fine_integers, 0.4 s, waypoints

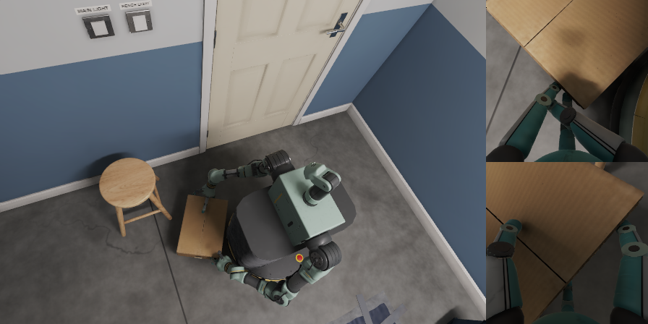R 327 -358 167, 41 30 -86, -32 -83 -45, 142, tips 0 -82 147, 72 43 146, -71 43 146. L 380 -6 167, 27 -59 -76, -75 -63 22, 34, tips 0 -34 130, 6 -15 154, -21 -12 157. Camera 563 161 1931, -30 -35 -89, -91 39 15
32695,-35762,16741,-26347,5839,-4872,14210,0,-8198,14667,7215,4339,14566,-7080,4324,14647,38020,-577,16744,23754,-9992,6963,3378,0,-3378,12996,627,-1541,15418,-2121,-1175,15690

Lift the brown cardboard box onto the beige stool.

34045,-36840,20065,-26229,5778,-4853,13363,0,-8224,14619,6402,2953,15004,-7080,3424,14747,39183,-2689,20280,23595,-9973,7008,1775,0,-3391,13020,1624,-759,15546,-1232,-256,15383
